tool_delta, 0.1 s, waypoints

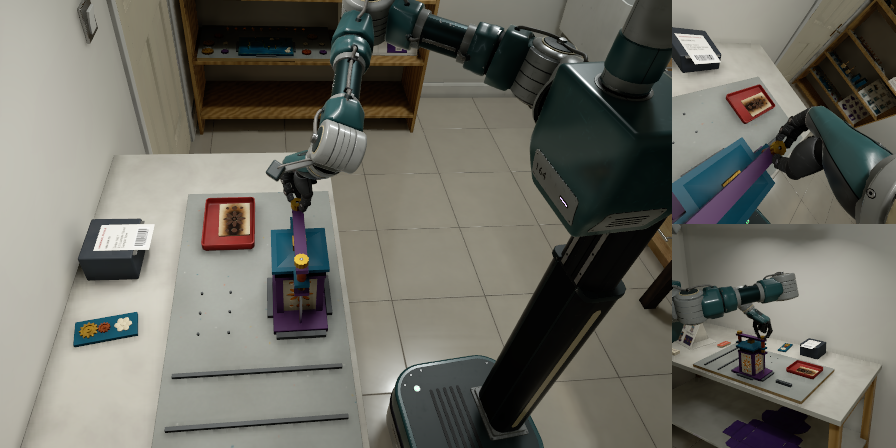R -31 680 728, 0 100 0, -50 0 87, 17, tips 15 30 124, 23 64 125, 5 61 124, -10 43 56, -22 42 51. Base. Camera 916, 4 71 70, 100 -6 0

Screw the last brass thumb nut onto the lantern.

R501499500500500475487t499500500i501500500m500501500r500500500l500500500 B500500500
